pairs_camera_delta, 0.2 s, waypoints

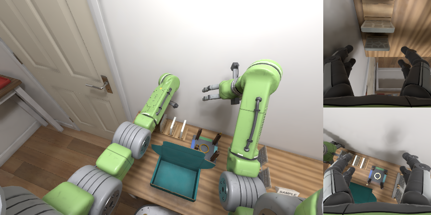R 249 -54 620, 0 8 100, 100 0 0, 118, tips 18 -67 146, 18 67 147, -18 67 147, -18 -67 147. L -29 25 855, -25 53 81, -35 73 -59, 111, tips 18 63 147, 18 -64 147, -18 -64 147, -18 64 147. Base. Head 0 52. Camera 1657, 0 -62 -78

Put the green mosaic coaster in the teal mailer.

R: position x=+0 y=+0 z=+0 rotation rx=+0.6 ry=+0.1 rz=+0.0 grip=+1 thumb thumb_x=+0 thumb_y=+0 thumb_z=+0 index index_x=+0 index_y=+0 index_z=+0 middle middle_x=+0 middle_y=+0 middle_z=+0 ring ring_x=+0 ring_y=+0 ring_z=+0 | L: position x=+0 y=+36 z=+54 rotation rx=+0.2 ry=+0.1 rz=+0.0 grip=-28 thumb thumb_x=+0 thumb_y=-12 thumb_z=+0 index index_x=+0 index_y=+18 index_z=+0 middle middle_x=+0 middle_y=+18 middle_z=+0 ring ring_x=+0 ring_y=-19 ring_z=+0 | base forward=+0 left=+0 turn_left=+0.0 | head pan=-0.7 tilt=+0.2
